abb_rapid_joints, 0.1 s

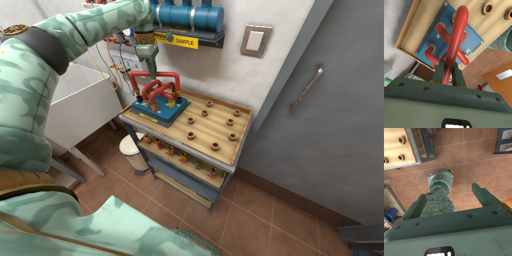R joints 147 49 -90 117 -94 134 -155, 319 -199 352, 0 0 -100, 0 -100 0, 110. L joints 115 49 -96 66 140 -123 -10, 578 404 190, 0 0 -100, -93 -36 0, 19. Torso joints 292. Camera 156 33 446, 61 28 -74, 42 -91 0
T_ROB_R: MoveAbsJ [147.4,48.6,-90.2,116.9,-93.9,134.3,-154.9], vmax, fine, tool0;
T_ROB_R: g_MoveTo 110.0;
T_ROB_L: MoveAbsJ [114.8,49.0,-96.4,65.6,139.7,-122.7,-9.5], vmax, fine, tool0;
T_ROB_L: g_MoveTo 18.9;
Set_torso [292.2];

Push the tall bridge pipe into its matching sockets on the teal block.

T_ROB_L: MoveAbsJ [114.6,48.9,-96.5,65.5,139.5,-122.4,-9.3], vmax, fine, tool0;
T_ROB_L: g_MoveTo 0.0;
